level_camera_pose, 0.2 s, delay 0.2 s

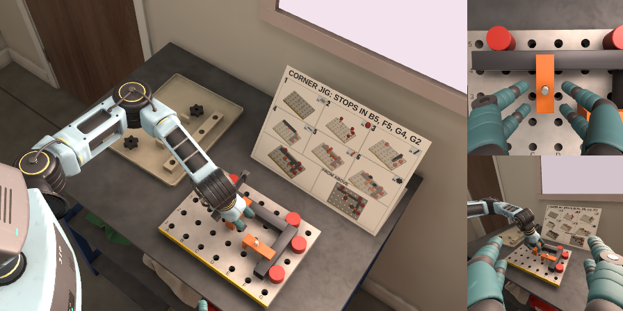R 13 872 277, 16 15 98, 99 2 -16, 112, tips 19 -66 131, 19 66 131, -19 66 131, -19 -66 131. L 5 1115 624, 17 95 25, 79 2 -61, 43, tips 18 30 131, 19 -30 131, -19 -29 131, -19 29 131. Base. Camera 1192, 0 81 59, 100 0 0
R503718319516515598599502484112t500500500i500500500m500500500r500500500 L501779406517595525579502439043t500500500i500500500m500500500r500500500 B500500500

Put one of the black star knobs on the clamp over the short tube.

L492768414514597521597491476044m500499500
